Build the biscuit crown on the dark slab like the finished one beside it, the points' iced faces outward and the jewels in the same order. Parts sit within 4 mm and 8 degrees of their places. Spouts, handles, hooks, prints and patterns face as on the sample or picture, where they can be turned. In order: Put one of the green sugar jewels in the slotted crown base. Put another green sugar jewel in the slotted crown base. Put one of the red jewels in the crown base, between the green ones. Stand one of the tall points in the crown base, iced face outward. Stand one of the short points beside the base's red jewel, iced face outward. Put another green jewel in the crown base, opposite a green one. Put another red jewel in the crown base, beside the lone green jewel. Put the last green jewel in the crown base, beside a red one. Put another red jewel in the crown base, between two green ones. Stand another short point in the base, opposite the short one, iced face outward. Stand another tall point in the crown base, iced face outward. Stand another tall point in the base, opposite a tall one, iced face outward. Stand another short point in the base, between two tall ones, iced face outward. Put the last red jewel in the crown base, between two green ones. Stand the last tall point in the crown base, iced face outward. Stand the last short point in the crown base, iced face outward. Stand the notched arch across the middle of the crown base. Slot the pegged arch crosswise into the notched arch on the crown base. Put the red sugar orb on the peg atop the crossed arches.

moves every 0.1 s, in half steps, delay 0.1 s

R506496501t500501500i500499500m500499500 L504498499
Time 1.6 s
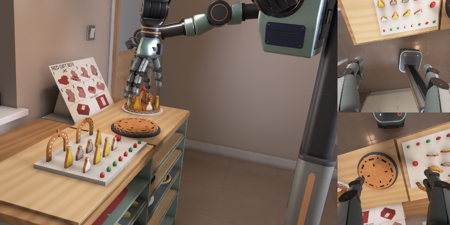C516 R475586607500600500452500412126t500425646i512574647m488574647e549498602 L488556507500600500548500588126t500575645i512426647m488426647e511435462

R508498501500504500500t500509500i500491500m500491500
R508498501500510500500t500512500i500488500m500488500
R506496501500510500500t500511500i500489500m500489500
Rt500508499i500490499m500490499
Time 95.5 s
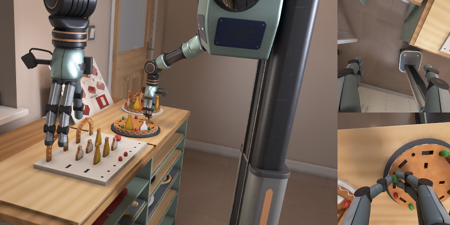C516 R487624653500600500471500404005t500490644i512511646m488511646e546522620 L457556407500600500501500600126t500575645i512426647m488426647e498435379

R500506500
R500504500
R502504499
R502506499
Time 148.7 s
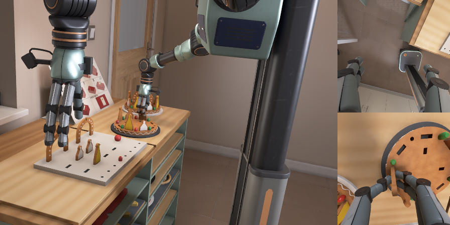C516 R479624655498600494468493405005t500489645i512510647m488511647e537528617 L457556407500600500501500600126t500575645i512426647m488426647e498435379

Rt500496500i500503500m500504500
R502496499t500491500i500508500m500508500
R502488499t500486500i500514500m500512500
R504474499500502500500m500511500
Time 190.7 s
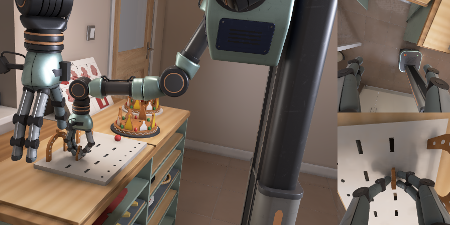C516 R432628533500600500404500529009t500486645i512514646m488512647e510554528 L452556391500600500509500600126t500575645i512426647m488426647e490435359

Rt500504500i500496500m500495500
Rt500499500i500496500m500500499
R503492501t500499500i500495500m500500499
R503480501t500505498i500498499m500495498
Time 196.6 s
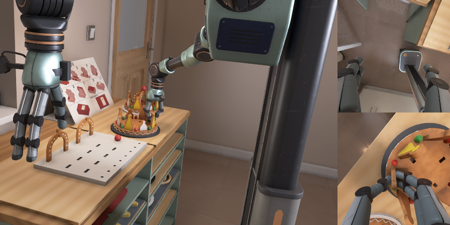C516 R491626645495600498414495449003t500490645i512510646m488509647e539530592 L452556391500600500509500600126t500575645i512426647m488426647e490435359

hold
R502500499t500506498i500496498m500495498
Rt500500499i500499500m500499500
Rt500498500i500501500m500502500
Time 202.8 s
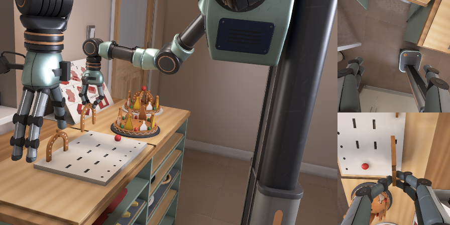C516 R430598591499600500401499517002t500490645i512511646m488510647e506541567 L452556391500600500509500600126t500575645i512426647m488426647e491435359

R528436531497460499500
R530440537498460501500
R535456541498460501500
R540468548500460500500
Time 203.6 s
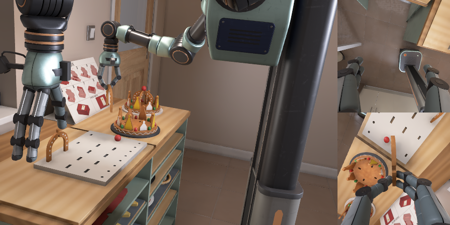C516 R444582609499600498408499460002t500490645i512511646m488510647e518533584 L452556391500600500509500600126t500575645i512426647m488426647e491435359

R550494560500458500500
R550496560500458500500
R548502555501460502500
R544508552499460503500
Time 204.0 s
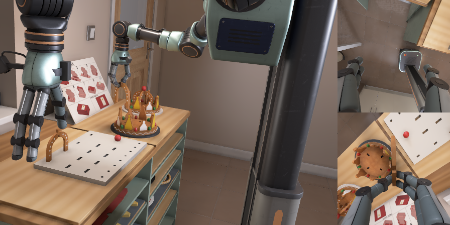C516 R453582621500600498424498435002t500490645i512511646m488510647e527527593 L452556391500600500509500600126t500575645i512426647m488426647e490435359

R540524548499460503500
R535542541500458500500
R531554534500460500500
R527560529501460502500
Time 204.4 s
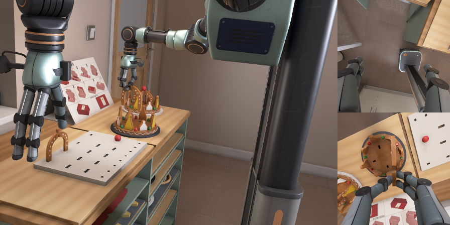C516 R461589631499600497446497416002t500490645i512511646m488510647e532523596 L452556391500600500509500600126t500575645i512426647m488426647e490435359

R523562527501464502500
R522566523501468502500t500513494m500487494
R516558515501478502500
R510548507500488500500
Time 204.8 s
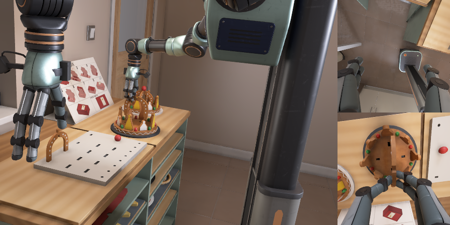C516 R465602637499600496467496406002t500490645i512511646m488510647e530527593 L452556391500600500509500600126t500575645i512426647m488426647e490435359

R503530501
R502516499
hold
hold
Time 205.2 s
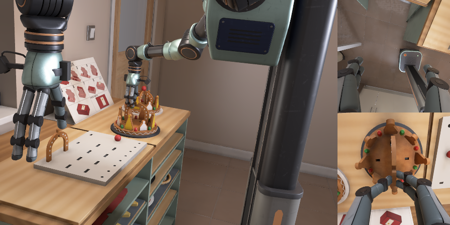C516 R466608637499600496470496405002t500490645i512511646m488509647e526529591 L451556391500600500509500600126t500575645i512426647m488426647e490435359

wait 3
R501498497
hold
R501496497
hold
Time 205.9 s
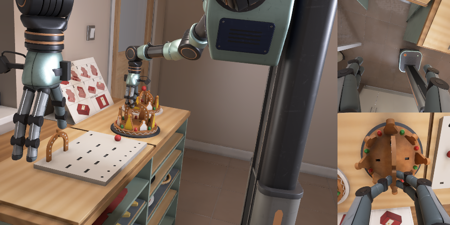C516 R466608637499600496470496405002t500490645i512511646m488509647e526529591 L452556391500600500509500600126t500575645i512426647m488426647e490435359

hold
R504498498
R504500498501494502500
R502504499499490503500
R502506499
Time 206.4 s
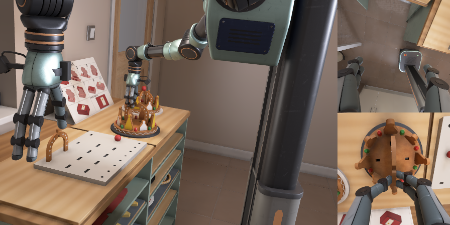C516 R466608637499600496471496404002t500490645i512511646m488509647e526529591 L452556391500600500509500600126t500575645i512426647m488426647e490435359

R502508499
R502508499
R502506499
R504506498
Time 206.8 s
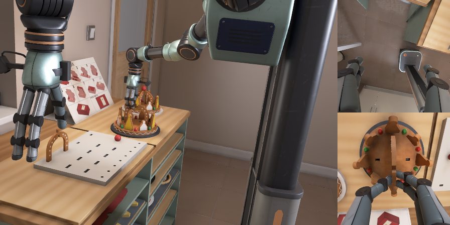C516 R466610637498600496474495404002t500490645i512511646m488509647e525529590 L452556391500600500509500600126t500575645i512426647m488426647e490435359

R504506498m500486494
R501506497
R501506497
hold
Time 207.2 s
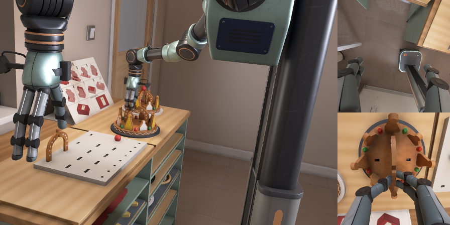C516 R466612637498600496474495404002t500490645i512511646m488509647e524530589 L452556391500600500509500600126t500575645i512426647m488426647e490435359

hold
hold
R502498499t500507497i500495498m500493497
Rt500501500i500499500m500499500
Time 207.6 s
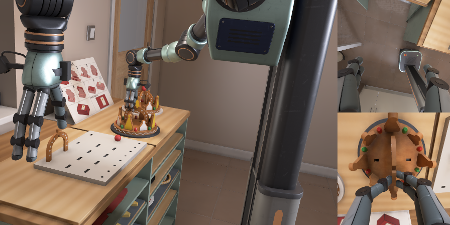C516 R466613637498600496474495404002t500490645i512511646m488509647e523530589 L452556391500600500509500600126t500575645i512426647m488426647e490435359

R502500499t500499500i500502500m500502500
Rt500497500i500503500m500503500
Rt500496500i500504500m500504500
Rt500491500i500508500m500508500
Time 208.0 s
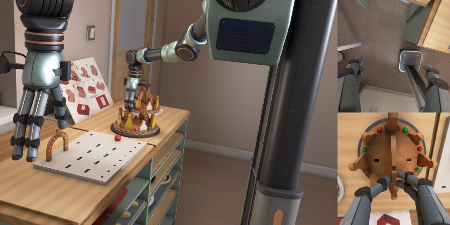C516 R466613637498600496474495404007t500488646i512513647m488512647e523530589 L452556391500600500509500600126t500575645i512426647m488426647e490435359

Rt500486500i500513500m500514500
Ri500511500
Ri500507500
hold
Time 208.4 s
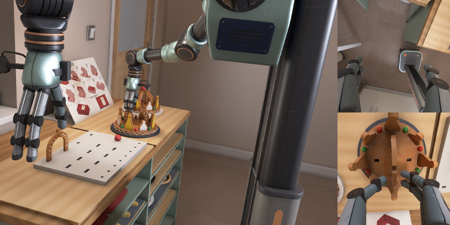C516 R466613637498600496474495404032t500475646i512524647m488524647e523530589 L452556391500600500509500600126t500575645i512426647m488426647e490435359

hold
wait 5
R503492496
R500484496501502502500
R497468488501508502500
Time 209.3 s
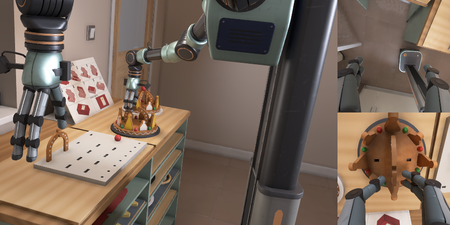C516 R466613637498600496474495404036t500473646i512526647m488526647e523530589 L452556391500600500509500600126t500575645i512426647m488426647e490435359

R491452476500516500500
R481438460501524497500
R473432446499534498500
R468440436499538498500
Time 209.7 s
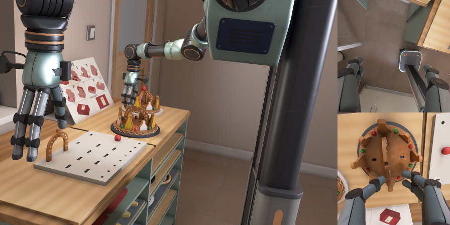C516 R463605633498600497464496407036t500473646i512526647m488526647e529529591 L452556391500600500509500600126t500575645i512426647m488426647e490435359

R463458425499540498500
R457476416499540498500
R452490412499542498500
R451496408500542500500
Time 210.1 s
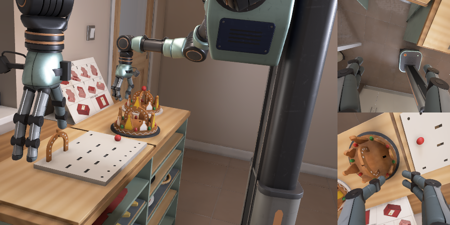C516 R455596619499600497440497420036t500473646i512526647m488526647e530531590 L452556391500600500509500600126t500575645i512426647m488426647e490435359

R452498406500542500500
R452496407499542498500
R452498407499542498500
R451498408502540499500
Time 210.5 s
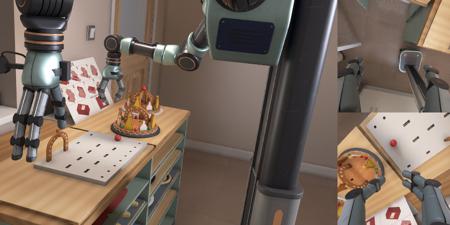C516 R445595600499600498419498441036t500473646i512526647m488526647e523539580 L452556391500600500509500600126t500575645i512426647m488426647e490435359

R453498409502540499500
R452498407500542500500
R453498409500540500500
R451498410499540498500
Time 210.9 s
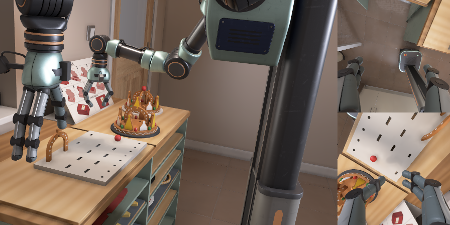C516 R435595581499600499406499467036t500473646i512526647m488526647e513545566 L452556391500600500509500600126t500575645i512426647m488426647e490435359

R452498412501540497500
R454500411502540499500
R455506413500540500500
R456514415500540500500
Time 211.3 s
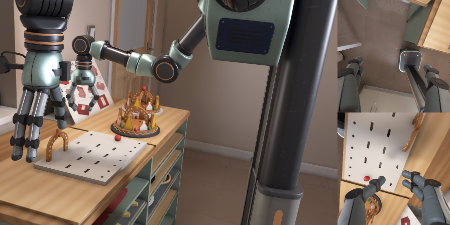C516 R425596562500600499400500495036t500473646i512526647m488526647e503547550 L451556391500600500509500600126t500575645i512426647m488426647e490435359

R458528420500540500500
R468534436503532501500
R476532454501524502500
R486524471501516502500
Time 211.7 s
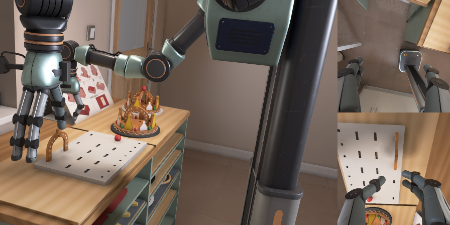C516 R416601546500600500403500522036t500473646i512526647m488526647e495544537 L451556390500600500509500600126t500575645i512426647m488426647e491435359

R497516488
R501508497
hold
hold
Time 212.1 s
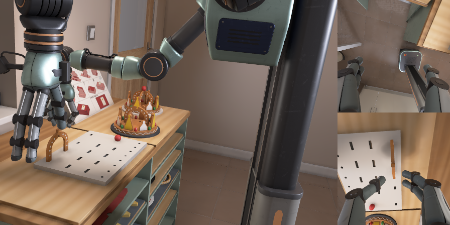C516 R413605542500600501404500529036t500473646i512526647m488526647e493543534 L452556391500600500509500600126t500575645i512426647m488426647e491435359

hold
hold
R504498503
R504498505
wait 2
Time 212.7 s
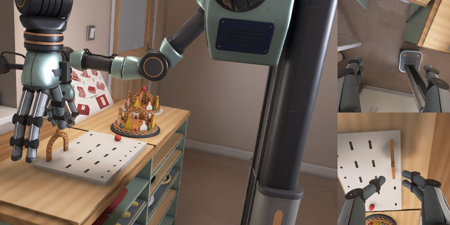C516 R413605542500600500404500529036t500473646i512526647m488526647e493543535 L451556391500600500509500600126t500575645i512426647m488426647e491435359

hold
R503510501t500505500i500495500m500494500
R503522501
R503534501t500505500i500495500
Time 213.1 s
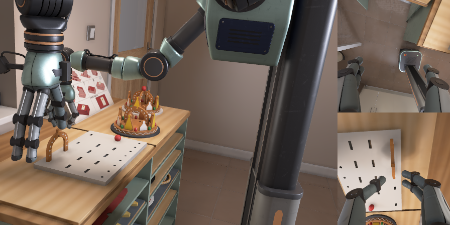C516 R414607542500600500404500529032t500475646i512524647m488524647e493543535 L452556391500600500509500600126t500575645i512426647m488426647e491435359

R503540501t500505500i500495500m500494500
R503534501t500505500i500495500m500494500
R503524501t500505500i500495500m500494500
Rt500505500i500495500m500494500
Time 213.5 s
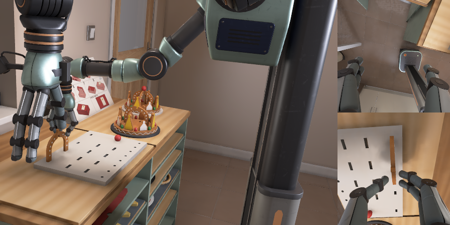C516 R414614543500600500404500529019t500481646i512518647m488517647e492543535 L451556391500600500509500600126t500575645i512426647m488426647e491435359

R503502501t500505500i500495500m500494500
Rt500505500i500495500m500494500
Rt500505500i500495500m500494500
Rt500505500i500495500m500494500
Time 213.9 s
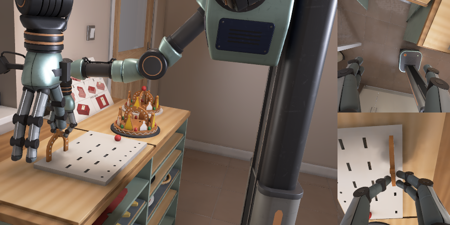C516 R414615543500600500404500529008t500487646i512513647m488511647e492543535 L452556391500600500509500600126t500575645i512426647m488426647e491435359

Rt500501500i500494500m500499499
Ri500497500m500499499
Rt500507497i500496498m500493497
R503490501t500514494i500493496m500489496
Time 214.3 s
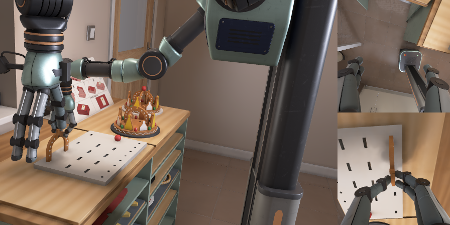C516 R414615543500600500404500529005t500487646i512510648m488510647e492543535 L452556391500600500509500600126t500575645i512426647m488426647e491435359

R504480503t500518491i500489494m500486494
R505458506t500516492
R510440511
R520426528
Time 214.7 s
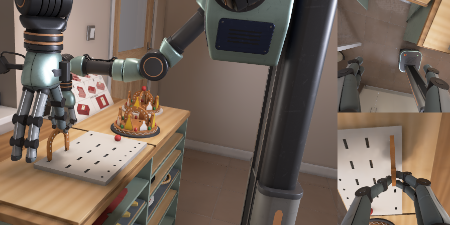C516 R414609543500600500404499529002t500490645i512509646m488509647e493543535 L451556391500600500509500600126t500575645i512426647m488426647e491435359

R534428548
R544436570
R552450584
R560464596500502500500
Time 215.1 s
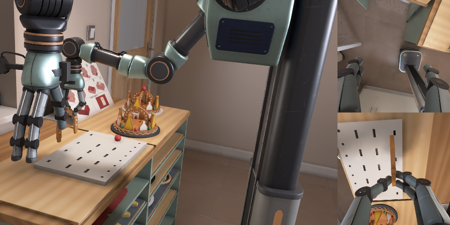C516 R421596554499600501404499529002t500490645i512509646m488509647e499546541 L452556390500600500509500600126t500575645i512426647m488426647e491435359

R563476598
R563482598
R562480599
R563480601500500500500
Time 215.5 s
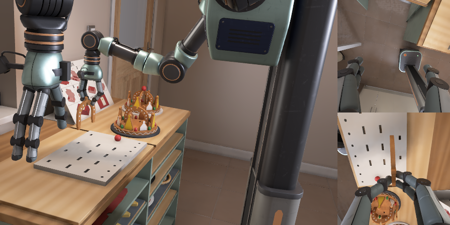C516 R433591574499600501405499530002t500490645i512509646m488509647e510547559 L452556391500600500509500600126t500575645i512426647m488426647e491435359

R564482600
R565482602499500503500
R563482598
R564480600
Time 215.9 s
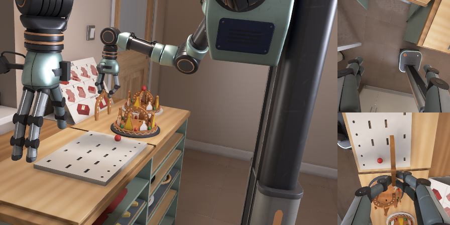C516 R446587595498600500404498530002t500490645i512509646m488509647e523541578 L452556391500600500509500600126t500575645i512426647m488426647e491435359

R564480600
R563480598
R562482595501500502500
R563486597
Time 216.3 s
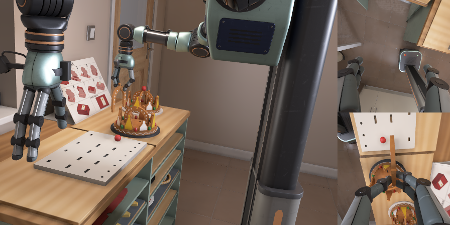C516 R458584615498600500405498530002t500490645i512509646m488509647e536526595 L452556391500600500509500600126t500575645i512426647m488426647e490435359

R563492597
R560508591
R554528583
R539552561501502502500
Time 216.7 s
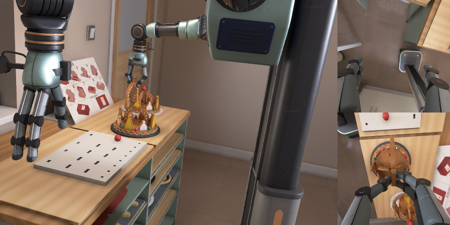C516 R470584635497600500405497530002t500490645i512509646m488509647e544511603 L452556391500600500509500600126t500575645i512426647m488426647e490435359

R527570538
R514576516
R505574502
R503560496
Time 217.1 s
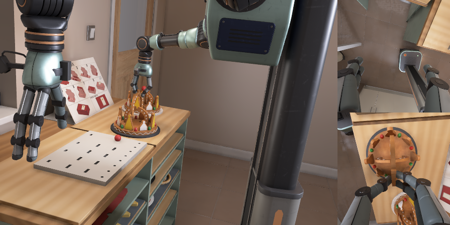C516 R475599642496600500405497530002t500490645i512509646m488509647e542518600 L452556391500600500509500600126t500575645i512426647m488426647e490435359

R502540495
R501520497
R502506499
hold
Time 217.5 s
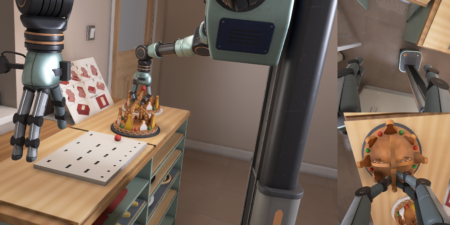C516 R475607642497600501405496530002t500490645i512509646m488509647e538525596 L452556391500600500509500600126t500575645i512426647m488426647e490435359

hold
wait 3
R502498495
hold
R501496497
